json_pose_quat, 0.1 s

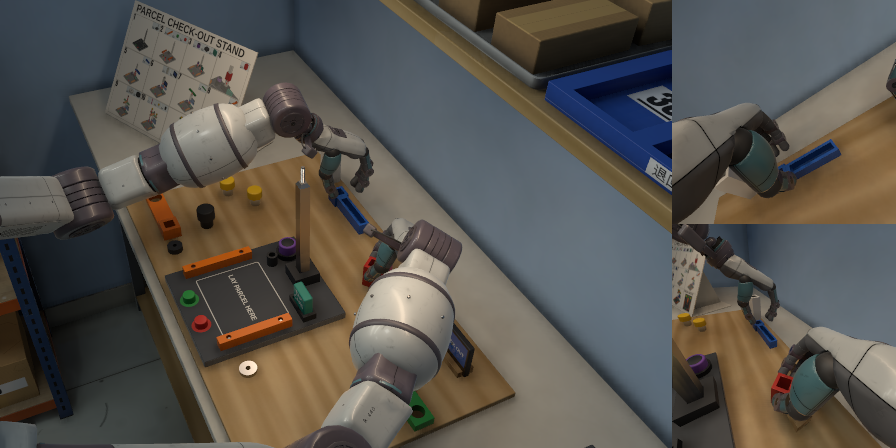R 828 191 58, -29 35 -89, 73 69 4, 28, tips 22 32 153, 30 82 154, 6 79 155. L 878 423 73, 5 -1 -100, -100 -1 -5, 39, tips 21 -29 153, 30 -87 155, 6 -88 155. Base. Camera 268 -699 1057, 35 67 -65, 90 -44 3
{"right": {"position": [0.828, 0.191, 0.058], "rotation": [0.207, -0.380, -0.895, -0.108], "gripper": 0.028, "thumb": [0.022, 0.032, 0.153], "index": [0.030, 0.082, 0.154], "middle": [0.006, 0.079, 0.155]}, "left": {"position": [0.878, 0.423, 0.073], "rotation": [0.017, -0.709, 0.705, -0.021], "gripper": 0.039, "thumb": [0.021, -0.029, 0.153], "index": [0.030, -0.087, 0.155], "middle": [0.006, -0.088, 0.155]}, "base": [0.000, 0.000, 0.000]}

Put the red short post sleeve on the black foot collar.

{"right": {"gripper": 0.013, "thumb": [0.023, 0.056, 0.146], "index": [0.029, 0.069, 0.151], "middle": [0.007, 0.068, 0.151]}, "left": {"index": [0.030, -0.087, 0.154], "middle": [0.006, -0.087, 0.155]}}
